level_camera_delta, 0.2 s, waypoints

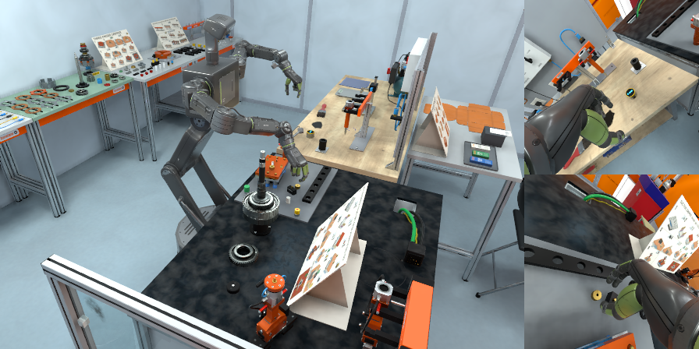R 186 904 1409, -1 100 -1, 66 0 -75, 37, tips 16 21 124, 24 72 125, 6 72 125, -10 40 66, -22 39 60. L 200 767 2071, 0 100 0, -84 0 54, 34, tips 15 -13 124, 15 -80 125, 6 -43 74, -10 -40 66, -21 -39 60. Base. Camera 1834, 2 54 84, 100 -3 0

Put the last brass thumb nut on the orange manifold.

R502519503501499499501t500499500i500500500r500500500l501500499 L500500500500500500501t500500500i501501499m500500500r500500500l500500500 B500500500
